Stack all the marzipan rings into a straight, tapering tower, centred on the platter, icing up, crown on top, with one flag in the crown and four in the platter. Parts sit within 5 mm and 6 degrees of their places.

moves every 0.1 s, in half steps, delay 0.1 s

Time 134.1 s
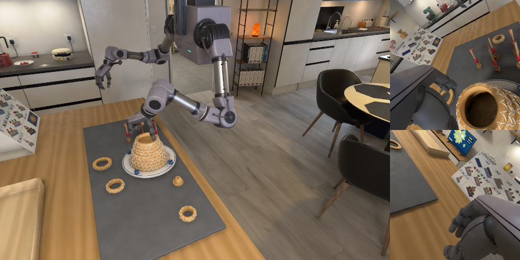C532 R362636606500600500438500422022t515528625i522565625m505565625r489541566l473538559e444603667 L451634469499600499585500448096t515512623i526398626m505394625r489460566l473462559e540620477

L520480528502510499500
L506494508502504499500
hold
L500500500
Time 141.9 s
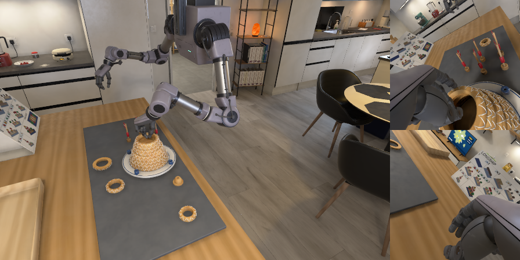C532 R362636606500600500438500422022t515528625i522565625m505565625r489541566l473538559e444603667 L454642473500600500583500444018t515458624i525400626m505449626r489460566l473463559e542623483

Li500504500
Li500504500
Li500504500
Li500504500
Li500504500
Lt500509500i498521501m500488500
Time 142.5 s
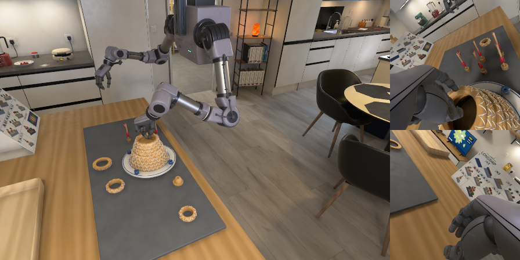C532 R362636606500600500438500422022t515528625i522565625m505565625r489541566l473538559e444603667 L454642473500600500583500444014t515458625i525409626m505449626r489460566l473463560e542623483

Lt500516500i498524500m500488499
Lt500518500i499514499m500483500
Lt500515500i500500499m500485500
Lt500513500i501492500m500486500
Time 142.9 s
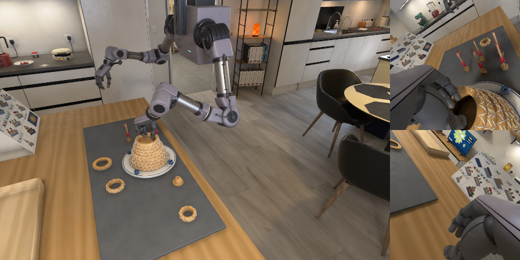C532 R362636606500600500438500422022t515528625i522565625m505565625r489541566l473538559e444603667 L454642473500600500583500444032t515476625i523429625m505430626r489460566l473463560e542623483

Lt500512500i501490500m500488500
Lt500511500i501490500m500489500
Lt500511500i501489500m500490500
Lt500511500i501489500m500490500
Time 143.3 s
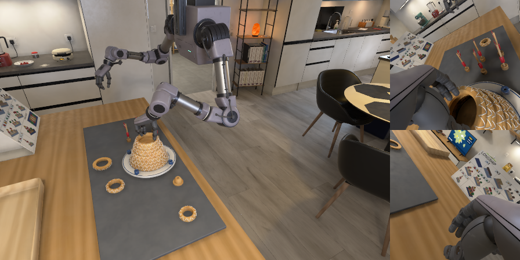C532 R362636606500600500438500422022t515528625i522565625m505565625r489541566l473538559e444603667 L454642473500600500583500444060t515490625i524415626m505415626r489460566l473463560e542623483

Lt500511500i501489500m500489500
Lt500511500i501490500m500489500
Lt500511499m500489500
Lt500510498i501494500m500490500
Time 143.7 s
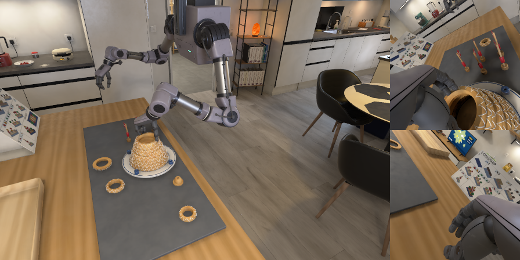C532 R362636606500600500438500422022t515528625i522565625m505565625r489541566l473538559e444603667 L454642473500600500583500444089t515505625i525402626m505401626r489460566l473463560e542623483

Lt500507498i501494499m500493499
Li501494499
Lm500498500
hold
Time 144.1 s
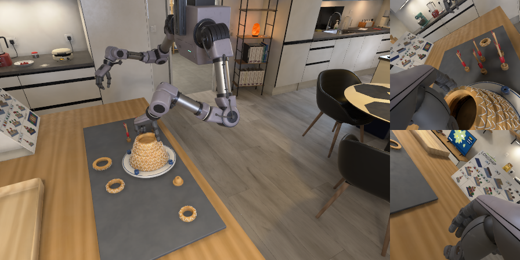C532 R362636606500600500438500422022t515528625i522565625m505565625r489541566l473538559e444603667 L454642473500600500583500444096t515512623i526395625m505394625r489460566l473463560e542623483

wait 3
L500498500
L500490500
L500480500
L500466500
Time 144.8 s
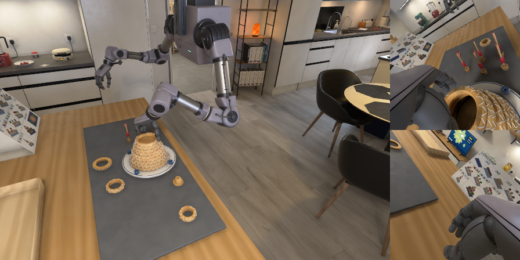C532 R362636606500600500438500422022t515528625i522565625m505565625r489541566l473538559e444603667 L454641473500600500583500444096t515512623i526394624m505393625r489460566l473463560e542622482

L500456500
L500460498
L500470500
L500486500
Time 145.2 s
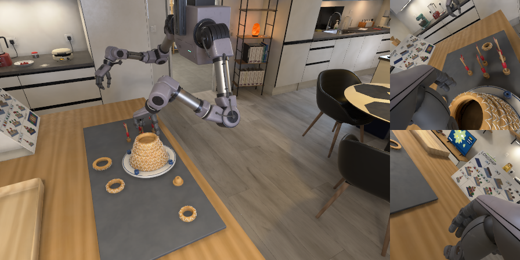C532 R362636606500600500438500422022t515528625i522565625m505565625r489541566l473538559e444603667 L454633473500600500583500444096t515512623i526394624m505393625r489460566l473463560e542620476

hold
hold
hold
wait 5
L500514500
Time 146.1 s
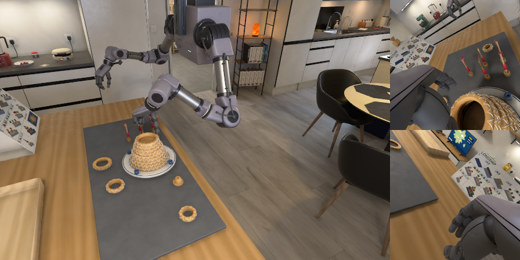C532 R362636606500600500438500422022t515528625i522565625m505565625r489541566l473538559e444603667 L454632473500600500583500444096t515512623i526394624m505393625r489460566l473463560e542619476

L500528500
L500538502
L500540502
L500534502
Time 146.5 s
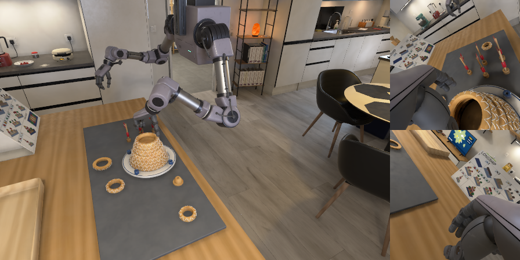C532 R362636606500600500438500422022t515528625i522565625m505565625r489541566l473538559e444603667 L454637473500600500583500444096t515512623i526394624m505393625r489460566l473463560e542622481

L500526500
hold
L500504500
hold
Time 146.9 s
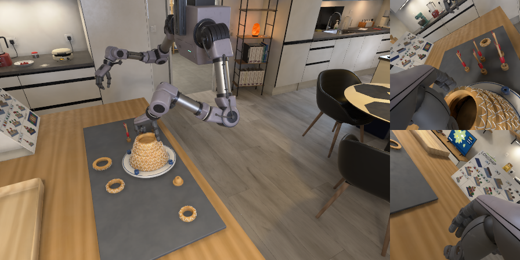C532 R362636606500600500438500422022t515528625i522565625m505565625r489541566l473538559e444603667 L454642473500600500583500444096t515512623i526394624m505393625r489460566l473463560e542623483

hold
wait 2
Lt500493502i499505502m500502500
Lt500490502i499509502m500505500
Li499507501m500505500
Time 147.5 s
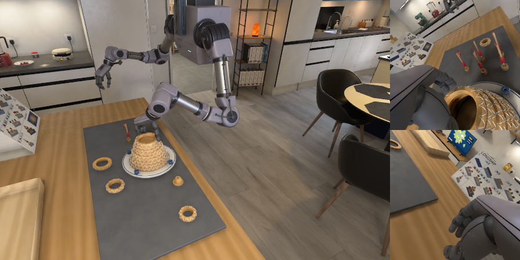C532 R362636606500600500438500422022t515528625i522565625m505565625r489541566l473538559e444603667 L454642473500600500583500444096t515509624i526397625m505395625r489460566l473463560e542623484

Lt500495500m500505500
Lt500497500i500502499m500505500
Lt500497500i500503500m500505500
Lt500496500i500504500m500505500
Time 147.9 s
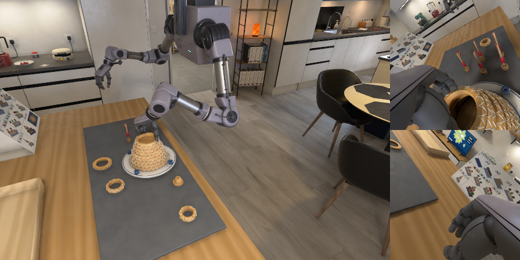C532 R362636606500600500438500422022t515528625i522565625m505565625r489541566l473538559e444603667 L454642473500600500583500444083t515501625i525404625m505402625r489460566l473463560e542623484

Li500505500m500505500
Lt500497500m500505500
Lt500497500i500504500m500505500
Lt500497500i500505500m500505500
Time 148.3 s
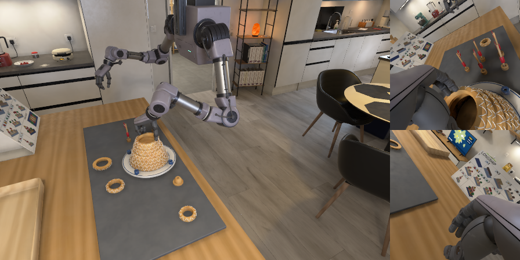C532 R362636606500600500438500422022t515528625i522565625m505565625r489541566l473538559e444603667 L454642473500600500583500444073t515497625i524409625m505408625r489460566l473463560e542623484

Lt500497500m500505500
Lt500497500i500504500m500505500
Lt500497500i500505500m500505500
Lt500497500i500505500m500505500
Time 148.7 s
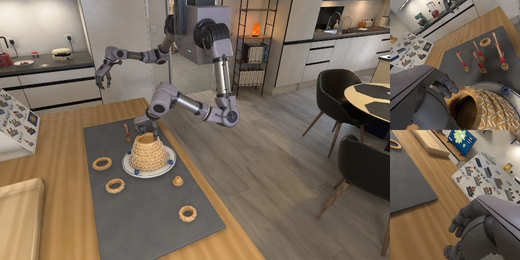C532 R362636606500600500438500422022t515528625i522565625m505565625r489541566l473538559e444603667 L454642473500600500583500444064t515493625i524415625m505414625r489460566l473463560e542623484

Lt500497500i500505500m500505500
Lt500497500i500505500m500505500
Lt500496500i500505500m500505500
Lt500496500i500505500m500505500
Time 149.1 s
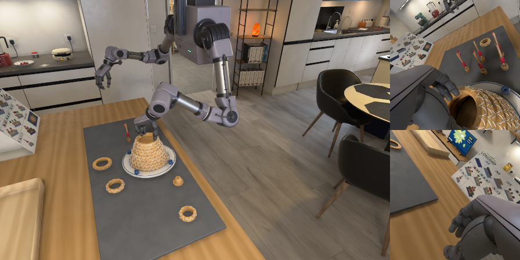C532 R362636606500600500438500422022t515528625i522565625m505565625r489541566l473538559e444603667 L454642473500600500583500444053t515490625i523422625m505421625r489460566l473463560e542623484

Lt500496500i500505500m500505500
Lt500496500i499505500m500505500
Lt500496500i499505500m500505500
Lt500495500i499505500m500505500
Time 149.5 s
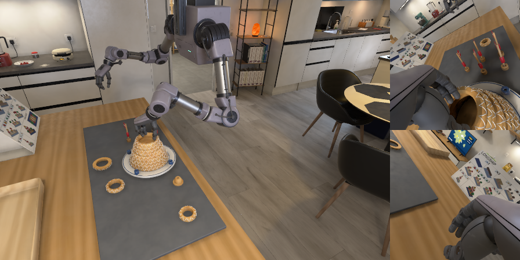C532 R362636606500600500438500422022t515528625i522565625m505565625r489541566l473538559e444603667 L454642473500600500583500444042t515485625i523428626m505427625r489460566l473463560e542623484

Lt500495500i499506500m500505500
Lt499495500i499506500m500505500
Lt499494500i499506500m500505500
Lt500494500i499506500m500505500
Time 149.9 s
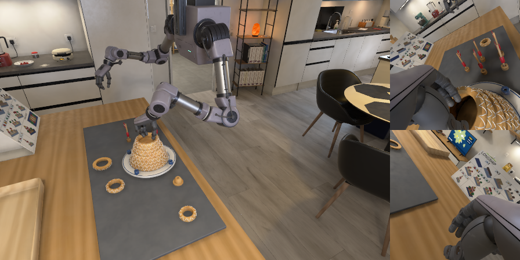C532 R362636606500600500438500422022t515528625i522565625m505565625r489541566l473538559e444603667 L454642473500600500583500444029t515479625i522435626m505434625r489460566l473463560e542623484

Lt500494500i499506500m500505500
Lt500494500i499506500m500505500
Lt500494500i499506500m500505500
Lt500494500i499507500m500505500
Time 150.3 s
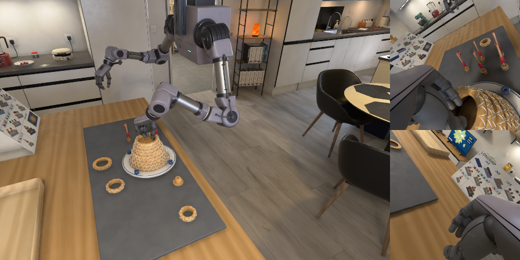C532 R362636606500600500438500422022t515528625i522565625m505565625r489541566l473538559e444603667 L454642473500600500583500444015t515471625i521443626m505440626r489460566l473463560e542623484

Lt500494500m500506500
Lt500494500i500504499m500506500
Lt500494499m500505499
Lt500494500m500503500
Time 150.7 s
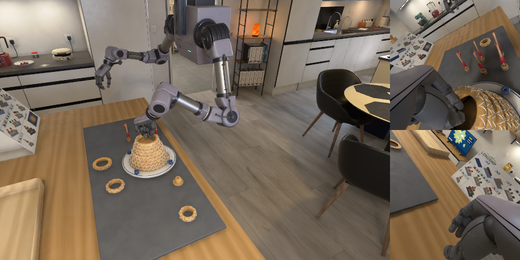C532 R362636606500600500438500422022t515528625i522565625m505565625r489541566l473538559e444603667 L454642473500600500583500444000t515464625i521450625m505447626r489460566l473463560e542623484

Lt500494500
Lt500498500i500501500m500501500r500499500
Lt501494498i500503499m500503499r500499499l500500499
Lt501495498m500502499r500499498l500500498
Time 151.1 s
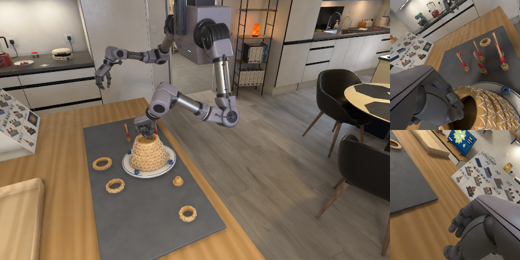C532 R362636606500600500438500422022t515528625i522565625m505565625r489541566l473538559e444603667 L454642473500600500583500444000t515459625i521449626m505450625r489460565l473463559e542623484

Lt501496498r500500497l500500498
Ll500500498
Lt501495499r500500498l500499498
Lt500497500i500501500m500499500
Lt500514503i501484504m500483504r500500501l500500501
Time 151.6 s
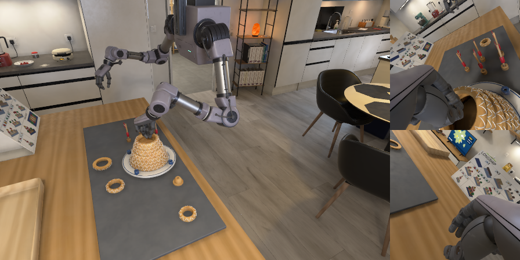C532 R362636606500600500438500422022t515528625i522565625m505565625r489541566l473538559e444603667 L454642473500600500583500444000t515459625i521448626m505450625r489459562l473462556e542623484

Lt500539502i504460502m500460504r500500503l500501502
Lt500550498i504456499m500453500r500500504l500501503
Lt500537495
Li502478495m500481496
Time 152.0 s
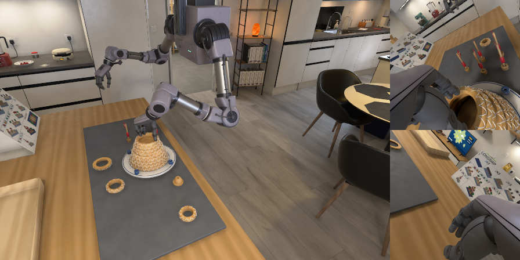C532 R362636606500600500438500422022t515528625i522565625m505565625r489541566l473538559e444603667 L454642473500600500583500444087t515506625i525408628m505402628r489460566l473463559e542623484

hold
hold
hold
hold
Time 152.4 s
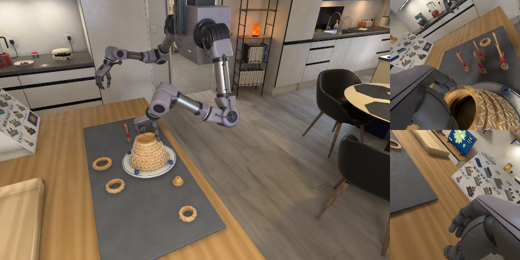C532 R362636606500600500438500422022t515528625i522565625m505565625r489541566l473538559e444603667 L454642473500600500583500444096t515512623i526396625m505394625r489460566l473463560e542623484

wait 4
L500498500
L500488500
L500476500
L500462500
L500456500
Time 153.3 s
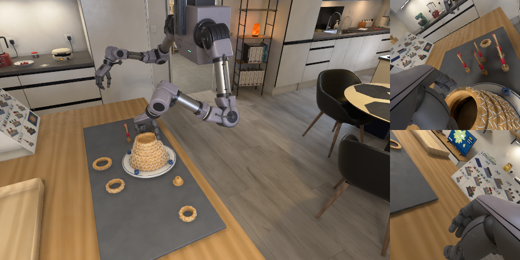C532 R362636606500600500438500422022t515528625i522565625m505565625r489541566l473538559e444603667 L454639473500600500583500444096t515512623i526396625m505394625r489460566l473463560e542622481

L500462498
L500476500
L500488500
hold
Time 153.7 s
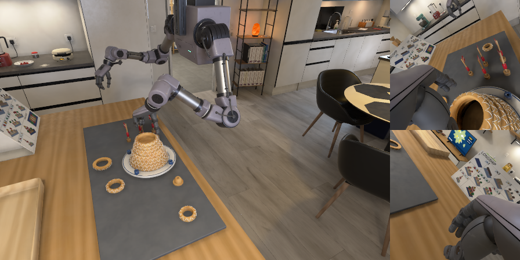C532 R362636606500600500438500422022t515528625i522565625m505565625r489541566l473538559e444603667 L454632473500600500583500444096t515512623i526396625m505394625r489460566l473463560e542620476

L500500500
hold
hold
hold
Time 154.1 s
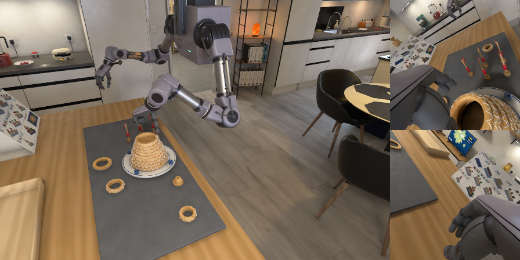C532 R362636606500600500438500422022t515528625i522565625m505565625r489541566l473538559e444603667 L454632473500600500583500444096t515512623i526396625m505394625r489460566l473463560e542620476

hold
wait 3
L498514500
L498528500
L498538501
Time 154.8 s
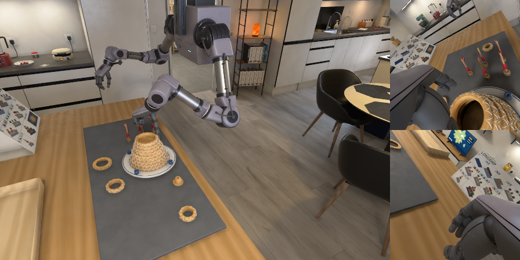C532 R362636606500600500438500422022t515528625i522565625m505565625r489541566l473538559e444603667 L453634473500600500583500444096t515512623i526396625m505394625r489460566l473463560e541621478

L498540501
L498536501
L500526500
L500512500
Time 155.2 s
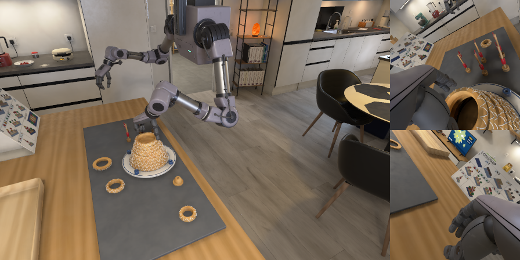C532 R362636606500600500438500422022t515528625i522565625m505565625r489541566l473538559e444603667 L453641473500600500583500444096t515512623i526396625m505394625r489460566l473463560e541623484

L500504500
hold
hold
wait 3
Lt500491502i500504501m500503500
